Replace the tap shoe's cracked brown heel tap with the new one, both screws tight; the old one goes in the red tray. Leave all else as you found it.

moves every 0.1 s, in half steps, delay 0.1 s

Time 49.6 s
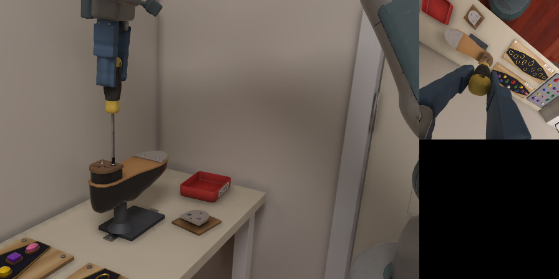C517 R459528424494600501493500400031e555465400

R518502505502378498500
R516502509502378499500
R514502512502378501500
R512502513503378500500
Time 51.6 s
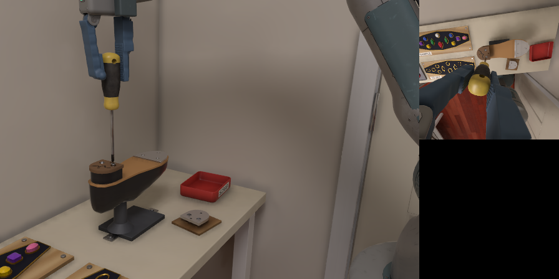C517 R464527429503600495590500544031e553466403

R501496483498618499500
R498498483498620500500
R496498486498620500500
R495496487498612500500
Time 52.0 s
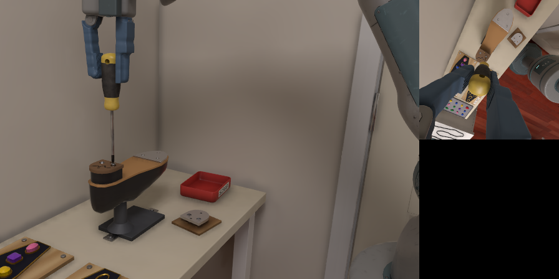C517 R463527426498600495591500458031e556465401

R497500493498570501500
R500504500
R503508503500504500500
R504508504500494500500
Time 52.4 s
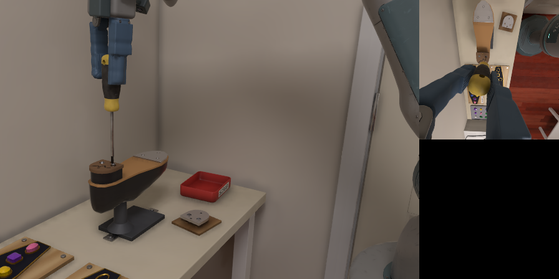C517 R462527425496600495573500432031e556464401

R505510509501452499500
R508510514501406499500
R507510517502382499500
R505510517503378501500
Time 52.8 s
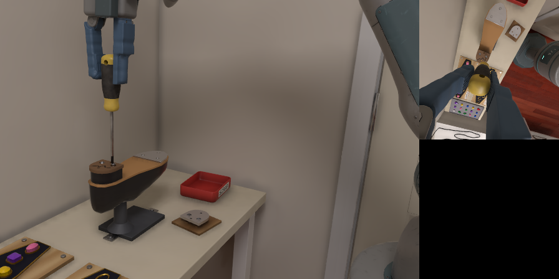C517 R463527427499600493598499482031e554466403

R501508516504378501500
R497508516504378500500
R496508515504378501500
R495508513504388502500
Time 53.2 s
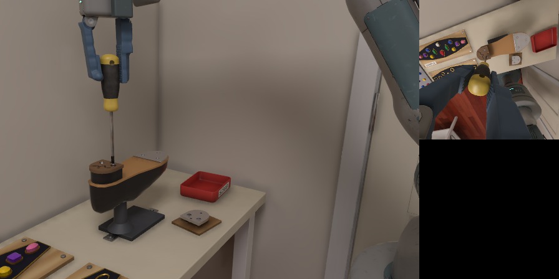C517 R463527430505600495583499556031e551468404

R498508509502428501500
R500508503501472502500
hold
hold
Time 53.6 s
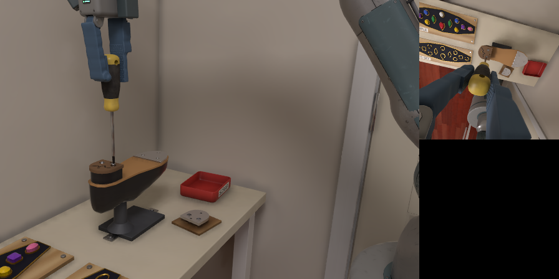C517 R462527431506600497552500585031e549469405

R503500501503502501500
R504494500501512502500
R509488492501550502500
R514490489501590502500
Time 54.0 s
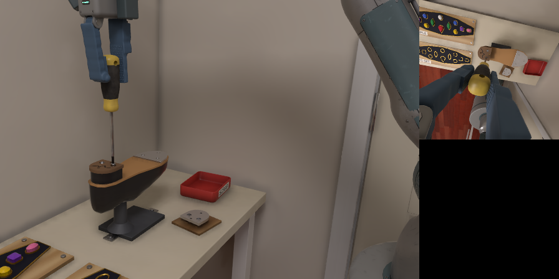C517 R462527431505600497559500581031e550469404

R513494484500612500500
R507496485497618500500
R501498483498620499500
R499498484498620500500
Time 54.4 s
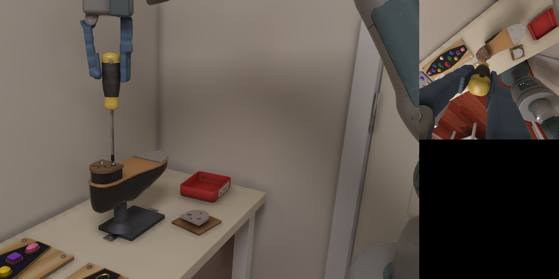C517 R463527428501600495599500512031e554466403

R496498484498620500500
R493496487500620500500
R490496489499620498500
R488498492498620501500
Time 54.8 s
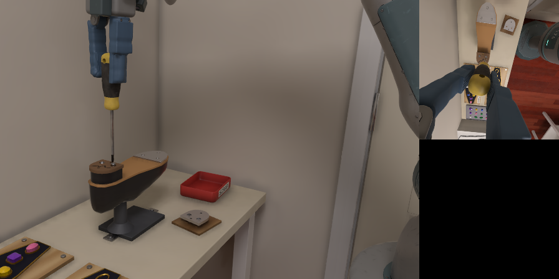C517 R462527425497600497571500430031e556465401

R485498496499620502500
R487496499497620501500
R487496503498620502500
R488496508500620502500
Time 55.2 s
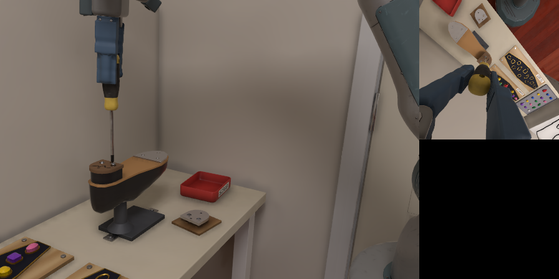C517 R458527424495600501479500402031e553466400

R490498510500620502500
R492498512499620503500
R495496516498622501500
R499496517499622502500
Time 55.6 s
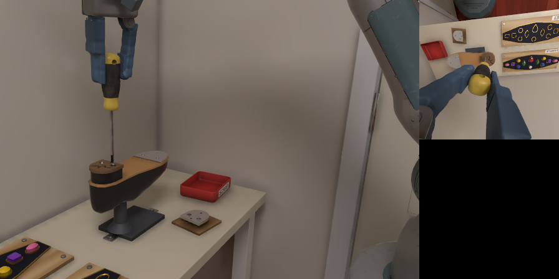C517 R456527426497600505416500445031e551467400

R502498517499620502500
R506496516501618502500
R511496514502612500500
R512498512500600500500
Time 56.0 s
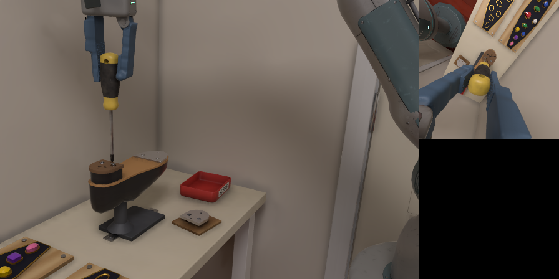C517 R456527430501600506405499530031e547470402

R510498509500568500500
R506496506501534502500
R504496502501514502500
hold
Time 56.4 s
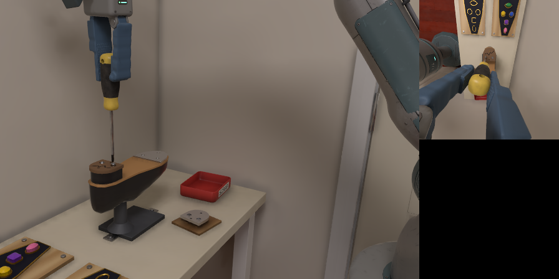C517 R457527431503600505426499567031e546470403

hold
R503496500499500498500
hold
R503498500
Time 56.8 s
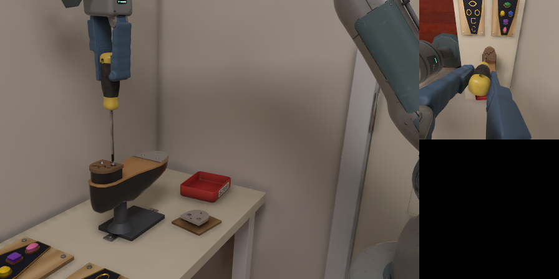C517 R457526431504600505427500568031e546471403

hold
hold
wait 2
R504500499501502501500
R504504499
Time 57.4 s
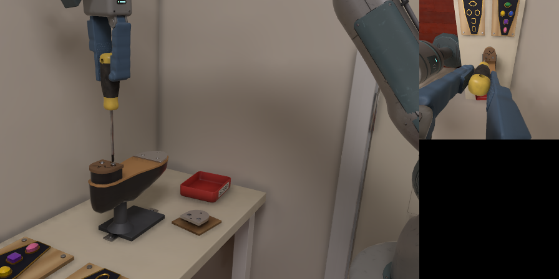C517 R457527431504600505427500568031e546471403

R504506499500500500500
R503506500500492500500
R499506496500450500500
R495506488500404500500
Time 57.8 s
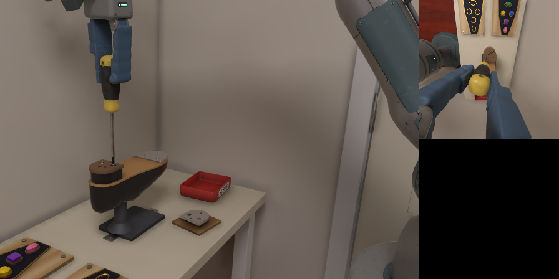C517 R457528431503600505423499564031e547470403

R496506486500382500500
R499504485499380498500
R502504486500380498500
R505504484500378498500
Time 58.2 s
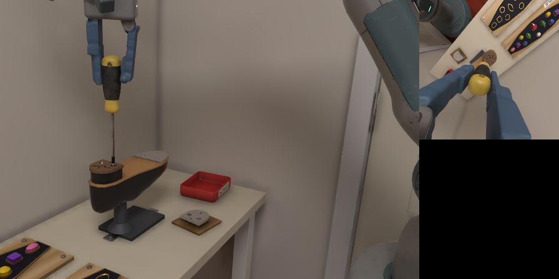C517 R456528428498600506401499485031e549468401

R510504486499378498500
R513504489499378497500
R515504492499378499500
R517504493500378500500
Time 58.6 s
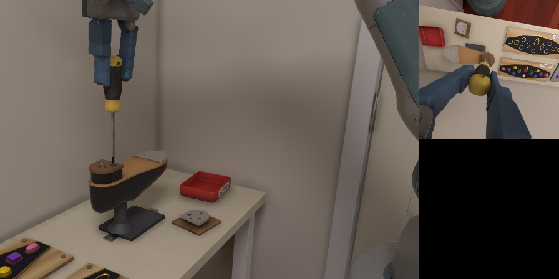C517 R458528425494600502460500408031e554465400

R516504498501378497500
R516504499502378498500
R516504505500378498500
R517504507500378500500
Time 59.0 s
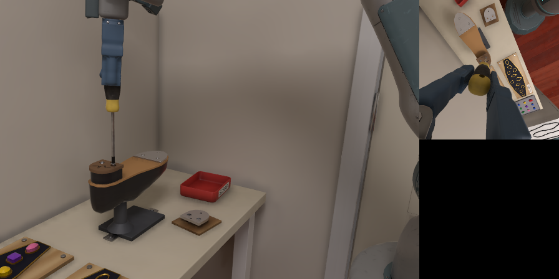C517 R461528425495600498537500407031e555465400

R515502511502378501500
R512502511501378501500
R508502514503380500500
R506502515502380499500
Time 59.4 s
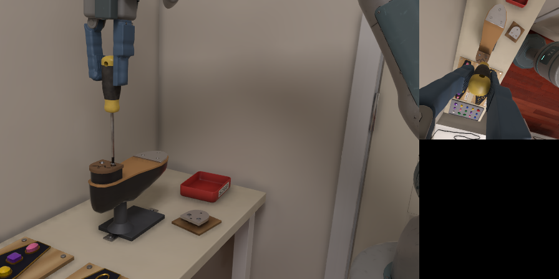C517 R463528427499600494596499471031e555465402

R503502516502378500500
R501502514500386500500
R502502507500428500500
R504502502
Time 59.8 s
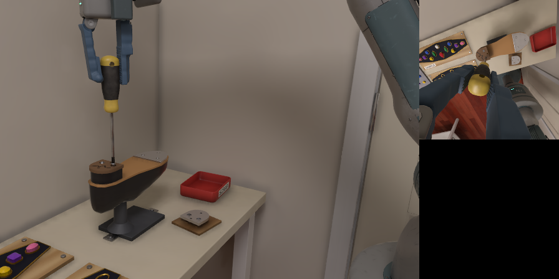C517 R463528430504600496586499551031e551467404

hold
R503502499500500500500
hold
R502500501500492500500
R499494504500450500500
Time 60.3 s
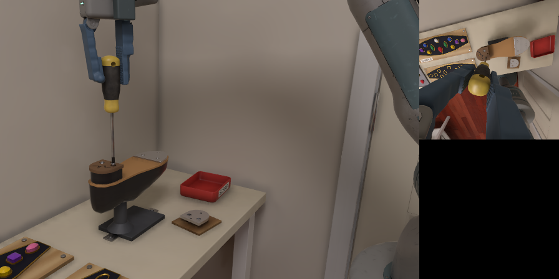C517 R463528430504600496583499555031e551467404

R496486509500416500500
R496482507501450501500
R501484502503510500500
R503486498506560501500
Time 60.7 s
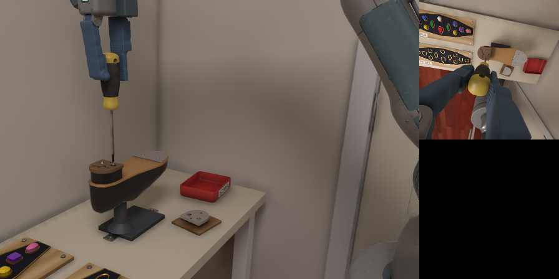C517 R462526431505600498559499581031e549469404

R502488499506588501500
R499492498506602500500
R497494497504606501500
R496494495504608500500
